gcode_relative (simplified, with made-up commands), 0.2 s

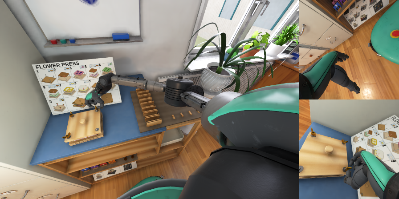R 593 -14 872, -8 6 -99, 64 77 -1, 8, tips 17 31 106, 18 63 108, 6 43 74, -10 40 66, -22 40 59. L 50 374 457, -34 19 -92, -94 -2 34, 96, tips 15 12 123, 21 -106 124, 4 -106 125, -13 -107 122, -28 -104 102. Base. Head -33 43. Camera 96 -45 1368, 57 -40 -72, -54 -84 3

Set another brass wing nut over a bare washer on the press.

T1 G91 G1 X0.6 Y1.0 Z0.6 A0.0 B0.0 C0.0 S0.9
T1 M100 (thumb) 0.2 5.0 0.0
T1 M100 (index) -0.1 -5.7 0.0
